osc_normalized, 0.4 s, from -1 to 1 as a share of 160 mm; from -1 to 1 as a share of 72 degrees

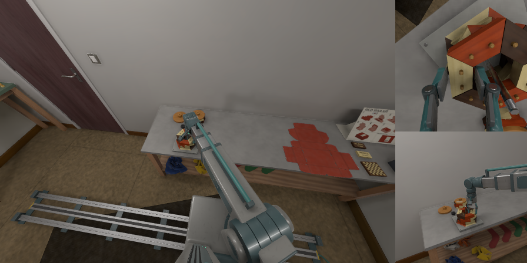R 552 298 90, 0 0 -100, 50 87 0, 42. Base. Camera 29 180 899, 60 8 -80, 14 -99 0

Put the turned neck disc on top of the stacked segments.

[0.043, 0.019, 0.432, 0.000, 0.000, 0.021, 0.13, 0.000, 0.000, 0.000]
